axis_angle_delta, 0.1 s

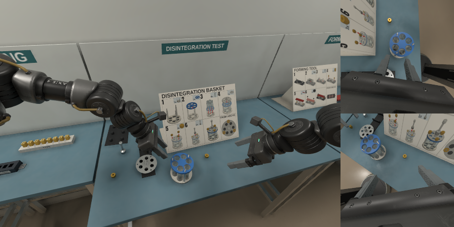R 494 -210 146, 28 55 -79, 89 -46 0, 110. L 486 63 146, 8 -53 -85, -99 -14 0, 40. Base. Camera 137 8 584, 80 7 -59, 9 -100 0

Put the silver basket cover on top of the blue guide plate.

right position: 0.0 0.0 0.0
left position: 0.8 3.1 -0.1; rotation: 0.00 0.00 1.00 14.0
base: 0.0 0.0 0.0
